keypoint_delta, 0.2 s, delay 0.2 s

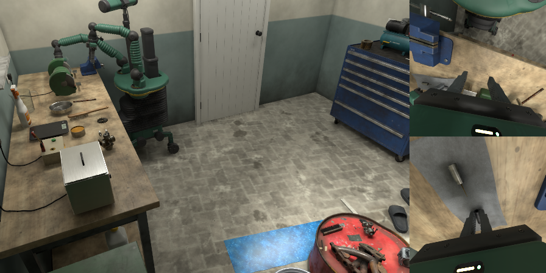R -1223 973 2458, 12 93 -36, 89 6 46, 13. L -935 823 2423, -21 97 -13, 52 0 -85, 57. Base. Camera 1621, 0 55 84, 100 0 0

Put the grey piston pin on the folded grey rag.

R500503500512501506489500494 L501500500 B500500500
